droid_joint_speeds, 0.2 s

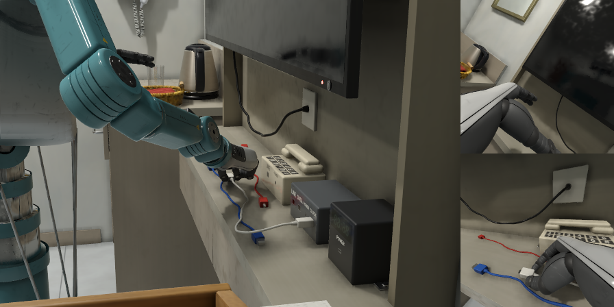R joints -2 53 -29 105 19 -14 84, 431 -251 19, 22 67 -71, 95 -31 0, 5, tips 16 32 124, 16 59 125, 6 44 72. L joints -27 18 -4 139 42 -18 49, 380 137 227, 47 -86 -18, -88 -45 -11, 96, tips 15 12 123, 21 -106 124, 4 -106 125. Torso joints 291. Base. Camera -257 -1345 405, 51 82 -25, 85 -53 0

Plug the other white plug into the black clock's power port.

[-0.24, 0.12, 0.37, 0.39, 0.01, -0.26, 0.15, 1.00, 0.000, 0.000, 0.000, 0.000, 0.000, 0.000, 0.000, 0.001, -0.010, 0.00, 0.00, 0.00, 0.00, 0.00, 0.00, 0.00, 0.00, 0.000, 0.000, 0.000, 0.000, 0.000, 0.000, 0.000, 0.000, 0.000, 0.000, 0.000, 0.000, 0.00]
